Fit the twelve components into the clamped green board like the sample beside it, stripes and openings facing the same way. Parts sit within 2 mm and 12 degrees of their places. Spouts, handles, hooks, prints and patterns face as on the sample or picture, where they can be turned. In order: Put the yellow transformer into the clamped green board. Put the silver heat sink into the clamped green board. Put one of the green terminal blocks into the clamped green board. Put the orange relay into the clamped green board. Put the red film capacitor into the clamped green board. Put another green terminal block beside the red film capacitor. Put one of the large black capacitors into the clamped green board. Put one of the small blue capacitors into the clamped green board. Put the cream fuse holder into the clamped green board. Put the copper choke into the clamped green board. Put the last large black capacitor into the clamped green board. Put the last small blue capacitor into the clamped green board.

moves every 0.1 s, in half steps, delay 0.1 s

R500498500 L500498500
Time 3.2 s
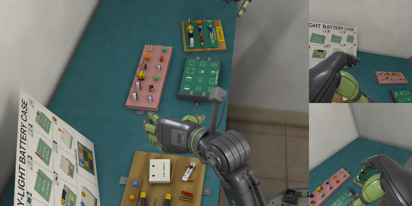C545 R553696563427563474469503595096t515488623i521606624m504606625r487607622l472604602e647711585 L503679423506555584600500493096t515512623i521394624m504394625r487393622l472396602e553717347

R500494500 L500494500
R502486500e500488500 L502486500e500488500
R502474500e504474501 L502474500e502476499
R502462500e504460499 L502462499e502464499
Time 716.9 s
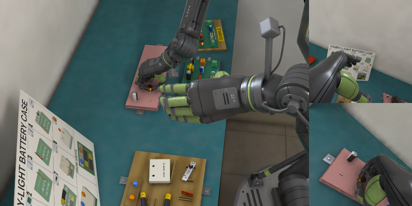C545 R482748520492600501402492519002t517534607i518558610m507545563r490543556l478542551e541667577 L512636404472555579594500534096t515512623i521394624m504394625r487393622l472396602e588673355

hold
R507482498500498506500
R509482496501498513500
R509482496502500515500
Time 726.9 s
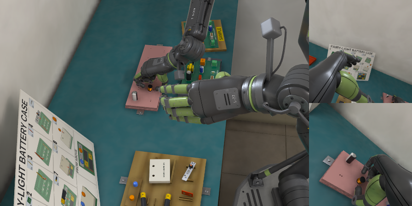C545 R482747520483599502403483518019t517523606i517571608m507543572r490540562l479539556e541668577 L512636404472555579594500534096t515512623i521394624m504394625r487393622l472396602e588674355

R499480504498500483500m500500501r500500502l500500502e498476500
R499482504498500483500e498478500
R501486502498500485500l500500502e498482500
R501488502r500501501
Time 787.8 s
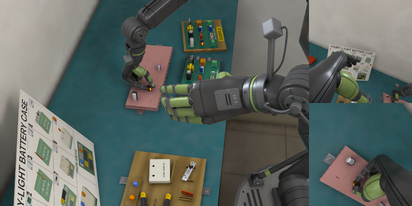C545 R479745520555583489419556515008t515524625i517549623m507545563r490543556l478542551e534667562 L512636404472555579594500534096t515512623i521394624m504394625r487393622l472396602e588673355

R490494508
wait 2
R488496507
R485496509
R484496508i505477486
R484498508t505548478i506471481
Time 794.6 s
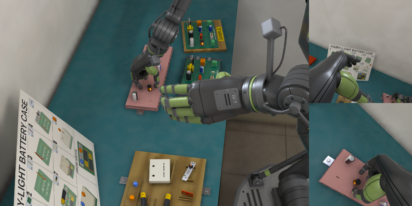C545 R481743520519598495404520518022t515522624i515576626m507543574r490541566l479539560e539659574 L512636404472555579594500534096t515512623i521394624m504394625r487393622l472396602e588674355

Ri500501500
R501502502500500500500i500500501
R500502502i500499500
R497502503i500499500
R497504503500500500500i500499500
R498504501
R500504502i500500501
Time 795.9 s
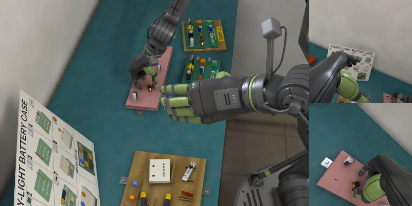C545 R480743520518598495404519519020t515522624i515570625m507543574r490541566l479539560e539659573 L512636404472555579594500534096t515512623i521394624m504394625r487393622l472396602e588674355

hold
Ri499504501
R502502500500498500500
R504500501500498506500
R504500501502500515500i500504501
R504498501504500517500
R506496501502500517500
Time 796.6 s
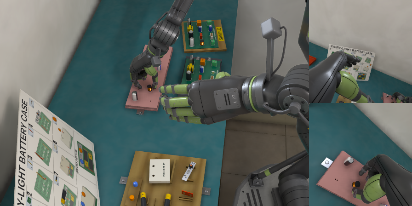C545 R480743520513599496403514518021t515522624i515573626m507543574r490541566l479539560e539659574 L512636404472555579594500534096t515512623i521394624m504394625r487393622l472396602e588674355

R506496501501500511500i500499500e501496502
Ri500498499
Ri500497499
hold
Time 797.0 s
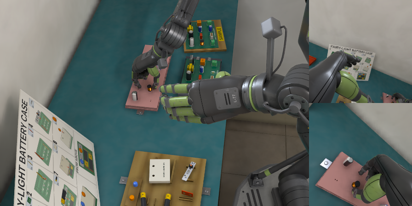C545 R480743520505600498402506518021t515522624i515573626m507543574r490541566l479539560e539659575 L512636404472555579594500534096t515512623i521394624m504394625r487393622l472396602e588673355

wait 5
R500500502
R499500504
hold
hold
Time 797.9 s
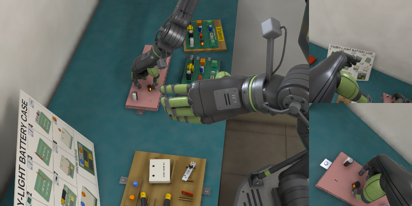C545 R480743520505600498402506518020t515522624i515571625m507543574r490541566l479539560e539659575 L512636404472555579594500534096t515512623i521394624m504394625r487393622l472396602e588674355

hold
hold
hold
hold
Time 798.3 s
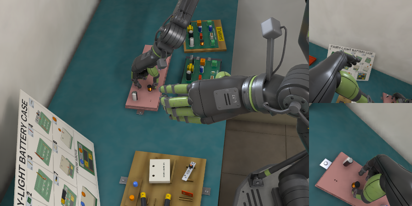C545 R480743520505600498402506518020t515522624i515571625m507543574r490541566l479539560e539659575 L512636404472555579594500534096t515512623i521394624m504394625r487393622l472396602e588674355

hold
hold
hold
hold
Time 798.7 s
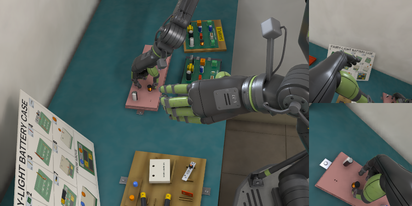C545 R480743520505600498402506518020t515522624i515571625m507543574r490541566l479539560e539659575 L512636404472555579594500534096t515512623i521394624m504394625r487393622l472396602e588674355

Rt500503500i500497500
Rt500504500i500496500
Rt500499500i500496500
Rt500499500i500496500
Ri500496500
Ri500496500
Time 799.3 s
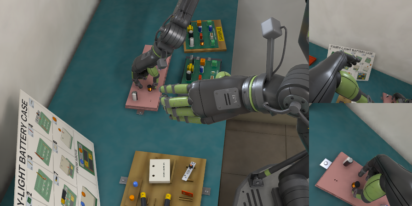C545 R480743520505600498402506518018t515522624i515567625m507543574r490541566l479539560e539659575 L512636404472555579594500534096t515512623i521394624m504394625r487393622l472396602e588674355

Ri500496500
Ri500496500
Ri500495500
Ri500495500
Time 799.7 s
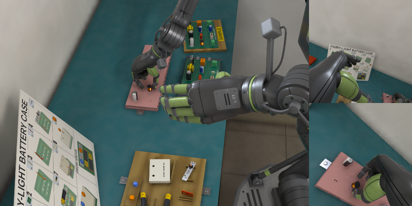C545 R479743520505600498402506518016t515522624i515563625m507543574r490541566l479539560e539659575 L512636404472555579594500534096t515512623i521394624m504394625r487393622l472396602e588674355

Ri500495500
Ri501495500
Ri501495500
Ri501495500
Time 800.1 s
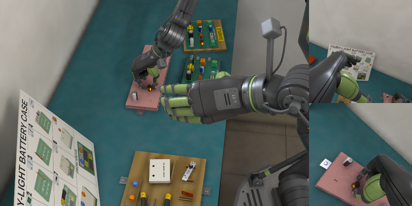C545 R480743520505600498402506518013t515522624i516557626m507543574r490541566l479539560e539659575 L512636404472555579594500534096t515512623i521394624m504394625r487393622l472396602e588674355

Rt500503500
Rt500504500i500499500m500500499r500500499l500500499
Rt500507500i500498500m499500500r500499500l500499500
Rt500503500m500500499l500500499
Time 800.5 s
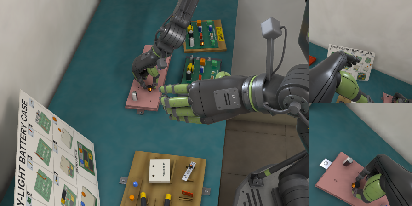C545 R480743520505600498402506518010t515523625i517552626m507543574r490541566l479539559e539659575 L512636404472555579594500534096t515512623i521394624m504394625r487393622l472396602e588674355

Rr500500499
Rm500500499
Rm500500499
hold
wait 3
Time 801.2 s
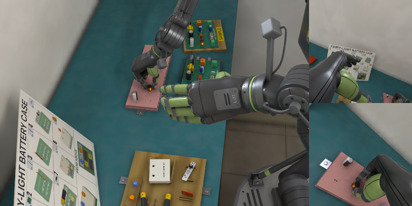C545 R480743520505600498402506518009t515524625i517551626m506543573r490540565l478539559e539659575 L512636404472555579594500534096t515512623i521394624m504394625r487393622l472396602e588674355

hold
hold
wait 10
Rt500503499i499504500
Rt500505499i498511500m500500501r500500501l501500501
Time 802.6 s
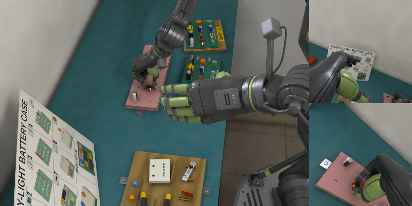C545 R480743520505600498402506518009t515524625i517551626m506543573r490540565l478539559e539659575 L512636404472555579594500534096t515512623i521394624m504394625r487393622l472396602e588674355

Ri498513500m500500502
Rt500506500i499510500
hold
Rt501507500
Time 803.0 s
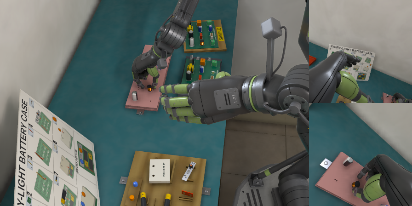C545 R480743520506600498402506518013t515524625i515562626m506543574r490540566l479539559e539659575 L512636404472555579594500534096t515512623i521394624m504394625r487393622l472396602e588674355

R500496502t501507499
Rt501508499
Rt501508498
R500498502t501509498
hold
Rt501509498
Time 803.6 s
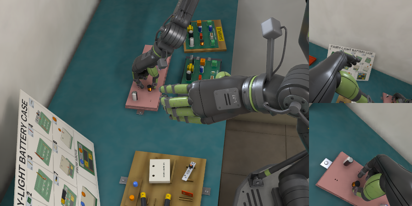C545 R480743520506600498402506518013t515526625i515564625m506543575r490540566l479539559e539659575 L512636404472555579594500534096t515512623i521394624m504394625r487393622l472396602e588674355

Rt501510498
Rt501510497
hold
Rt502511497
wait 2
R495496503
R493494504t502511497
R490494506t501512497
R488494505
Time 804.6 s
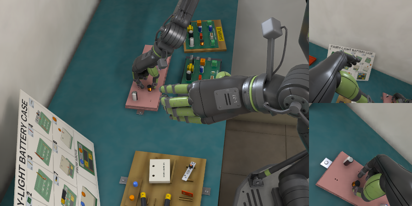C545 R480743520506600498402506518012t515526624i515564625m506543575r490540566l479539559e539659575 L512636404472555579594500534096t515512623i521394624m504394625r487393622l472396602e588674355

R488494505t501514497
hold
Rt501517496
Rt501518496
Rt502519496
Rt502520495
Rt502521495
Rt502522495
R490494506t502522494
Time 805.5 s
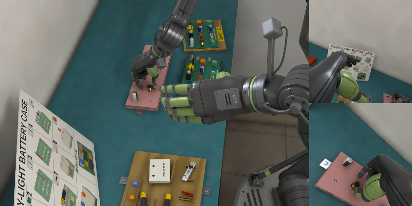C545 R479743520506600498402506518014t515525625i515564625m506543575r490540566l479539559e539659575 L512636404472555579594500534096t515512623i521394624m504394625r487393622l472396602e588674355

R486494505t502523494
R484494506
R482492508t502524493
Rt502526492
Rt502527492
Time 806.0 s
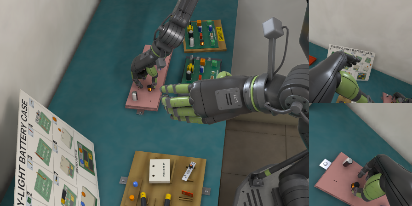C545 R479743520507600498402507518015t515523626i515564625m506543575r490540566l479539559e539659575 L513636404472555579594500534096t515512623i521394624m504394625r487393622l472396602e588674355

Rt502529491
Rt502530491
Rt502531490
hold
Rt503532489
Rt503533488
R482492508t503534488
R477492509
R475490508t503534487
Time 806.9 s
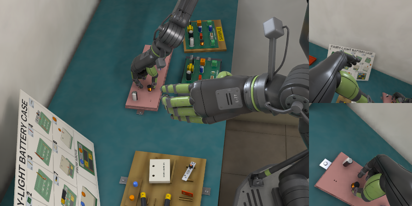C545 R479743520507600498402507518015t515524625i515564625m506543575r490540566l479539559e539659574 L513636404472555579594500534096t515512623i521394624m504394625r487393622l472396602e588674355

R473490510
R473490510
hold
hold
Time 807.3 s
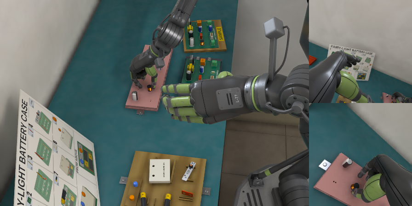C545 R478743520507600498402507518017t514521625i515564625m506543575r490540566l479539559e539660574 L513636404472555579594500534096t515512623i521394624m504394625r487393622l472396602e588674355

Rt503538486
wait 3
R475488510
R470488511
R468488511
R468486511
hold
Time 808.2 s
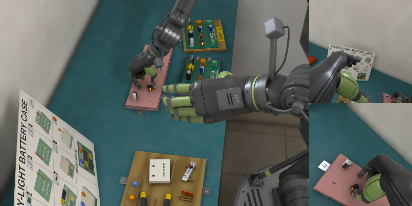C545 R478743520507600498402507518020t514519625i515564625m506543575r490540566l479539559e539660574 L513636404472555579594500534096t515512623i521394624m504394625r487393622l472396602e588674355

hold
Rt503542486
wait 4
R472486512
R470486511t503542486
R468486511
R468484513
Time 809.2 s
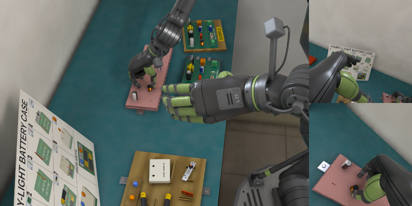C545 R477743520507600498402507518022t514517626i515564625m506543575r490540566l479539559e539660574 L513636404472555579594500534096t515512623i521394624m504394625r487393622l472396602e588674355

R468484513t503543486
Rt502544486
Rt502544485
hold
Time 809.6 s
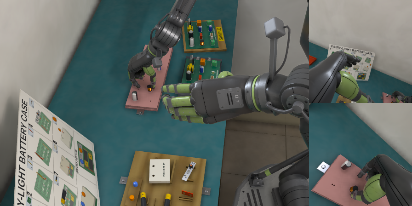C545 R477743521507600497402508518024t513515626i515564625m506543575r490540566l479539559e539660574 L513636404472555579594500534096t515512623i521394624m504394625r487393622l472396602e588674355

hold
hold
Rt502545485
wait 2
R470484511
R468484513
R466484512t502546485
hold
Rt502547485
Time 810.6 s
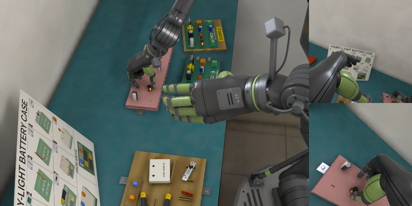C545 R476743521507600497402508518026t513513625i515564625m506543575r490540566l479539559e538660573 L513636404472554579594500534096t515512623i521394624m504394625r487393622l472396602e588674355

Rt502547485
hold
hold
hold
Rt502547485
hold
R468482513
hold
R466482512
hold
R466480512t502548485
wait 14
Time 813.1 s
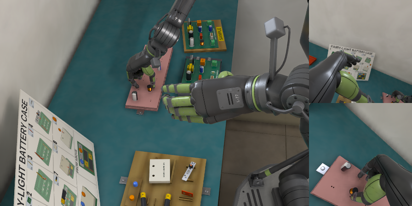C545 R476743520507600497402508518028t512511625i515564625m506543575r490540566l479539559e538660573 L513636404472555579594500534096t515512623i521394624m504394625r487393622l472396602e588674355

hold
hold
hold
hold
hold
hold
hold
hold
hold
hold
hold
hold
hold
hold
hold
hold
hold
Rt502549485
hold
hold
hold
hold
hold
hold
hold
hold
R466482514
hold
R466480514
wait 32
Rt503550485
hold
hold
hold
hold
hold
hold
hold
R466480512
R464480512
hold
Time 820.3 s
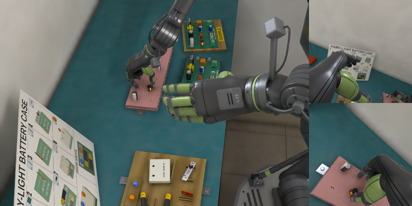C545 R475743520507600497402508518029t512510625i515564625m506543575r490540566l479539559e538660573 L513636404472554579594500534096t515512623i521394624m504394625r487393622l472396602e587674355

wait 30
Rt504551486
hold
hold
hold
hold
hold
hold
hold
hold
hold
hold
hold
R466480512
hold
hold
hold
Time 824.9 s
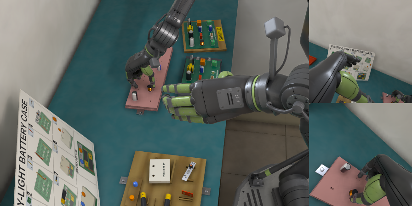C545 R475743520507600498402507518031t511508625i515564625m506543575r490540566l479539559e538660572 L513636404472555579594500534096t515512623i521394624m504394625r487393622l472396602e588674355

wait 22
Rt505552486
hold
hold
R467480510
hold
hold
hold
hold
hold
hold
hold
hold
hold
hold
hold
hold
hold
hold
hold
hold
hold
hold
hold
hold
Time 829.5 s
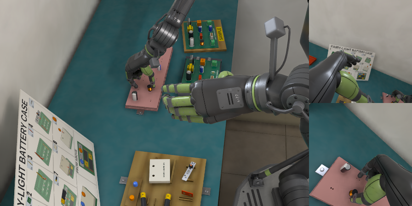C545 R475742520507600498402507518031t511507625i515564625m506543575r490540566l479539559e538660572 L513636404472555579594500534096t515512623i521394624m504394625r487393622l472396602e588674355

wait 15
R464480512
hold
R462480511
R462480511
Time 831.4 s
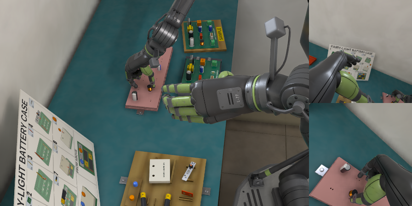C545 R475742520507600498402508518032t511507625i515564625m506543575r490540566l479539559e538660572 L513636404472554579594500534096t515512623i521394624m504394625r487393622l472396602e588674355

hold
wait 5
R462478511
hold
R460478511
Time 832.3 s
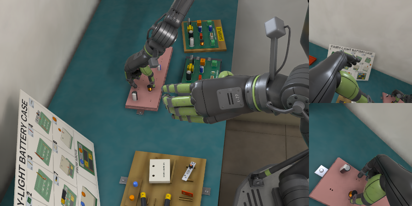C545 R474742520507600498402508518034t511505625i515564625m506543575r490540566l479539559e538660572 L513636404472554579594500534096t515512623i521394624m504394625r487393622l472396602e587674355

hold
Rt505555486
hold
hold
hold
R464478512
hold
hold
R462478511
hold
hold
R462476511t505556486
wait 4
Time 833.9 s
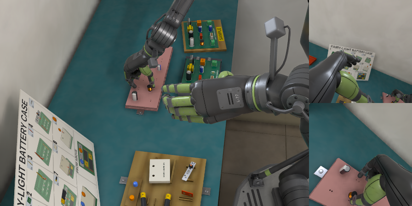C545 R474742520507600498402507518035t511503625i515564625m506543575r490540566l479539559e538661572 L513636404472554579594500534096t515512623i521394624m504394625r487393622l472396602e587674355

hold
hold
hold
hold
hold
hold
hold
R462478511
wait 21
Rt506556486
hold
hold
hold
hold
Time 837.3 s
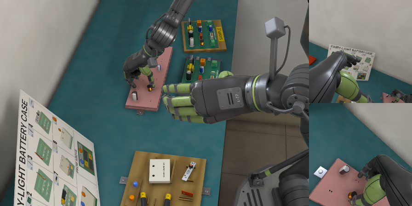C545 R473742520507600498402508518036t511503625i515564625m506543575r490540566l479539559e538661572 L513636404472554579594500534096t515512623i521394624m504394625r487393622l472396602e587674355

hold
hold
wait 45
R464480512
Re498484493
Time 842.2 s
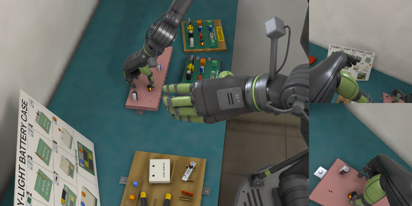C545 R473742520507600498402508518036t511503625i515564625m506543575r490540566l479539559e538660572 L513636404472555579594500534096t515512623i521394624m504394625r487393622l472396602e587674355

R464482512
R462482511
hold
R464482512
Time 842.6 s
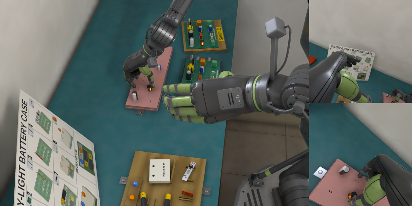C545 R473742521507600498402507518037t511502625i515564625m506543575r490540566l479539559e537660571 L513635404472554579594500534096t515512623i521394624m504394625r487393622l472396602e587674355

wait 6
R464484512
hold
R464484512
hold
hold
R464484512
hold
hold
hold
R464486512
R462486511
hold
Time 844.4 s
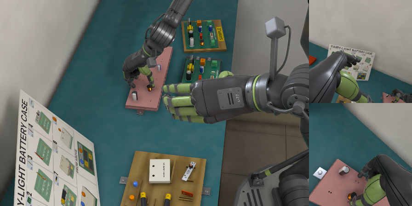C545 R473742521507600498402508518038t511501624i515564625m506543575r490540566l479539559e537660571 L513636404472554579594500534096t515512623i521394624m504394625r487393622l472396602e587674355

hold
hold
R464486512
hold
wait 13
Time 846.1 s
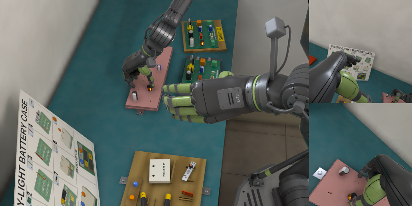C545 R473742520508600498402508518039t510500624i515564625m506543575r490540566l479539559e537660571 L513636404472554579594500534096t515512623i521394624m504394625r487393622l472396602e587674355

hold
hold
hold
hold
hold
hold
hold
hold
hold
hold
hold
hold
hold
hold
hold
hold
Rt507559487
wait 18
R464488512
hold
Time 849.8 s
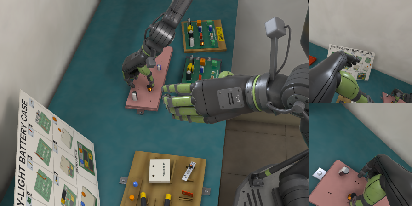C545 R472742521508600498402508518039t510500624i515564625m506543575r490540566l479539559e537660571 L513636404472554579594500534096t515512623i521394624m504394625r487393622l472396602e587674355

hold
R464488512
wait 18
Rt508560487
hold
hold
hold
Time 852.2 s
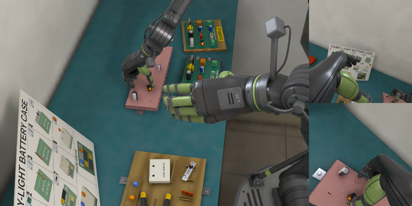C545 R472742521508600498402508518039t510499624i515564625m506543575r490540566l479539559e537660570 L513636404472554579594500534096t515512623i521394624m504394625r487393622l472396602e587674355

hold
hold
hold
hold
hold
hold
hold
hold
hold
Rt507560487
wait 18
R465488510
hold
R465490510
hold
Rt508560487
hold
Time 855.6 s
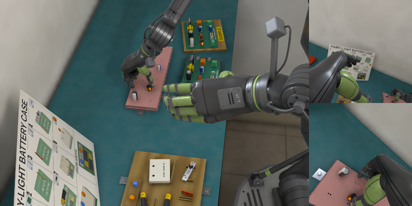C545 R472742521508600498402508518040t510499624i515564625m506543575r490540566l479539559e537660570 L513636404472554579594500534096t515512623i521394624m504394625r487393622l472396602e587674355

hold
hold
hold
hold
hold
hold
hold
hold
hold
hold
Rt509560487
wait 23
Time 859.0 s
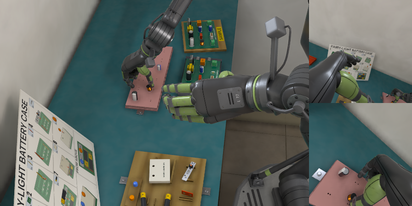C545 R472742521508600498402508518040t510499624i515564625m506543575r490540566l479539559e537660570 L513636404472554579594500534096t515512623i521394624m504394625r487393622l472396602e587674355

hold
hold
Rt509560487
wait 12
R464490512
hold
hold
hold
hold
hold
hold
hold
hold
hold
hold
hold
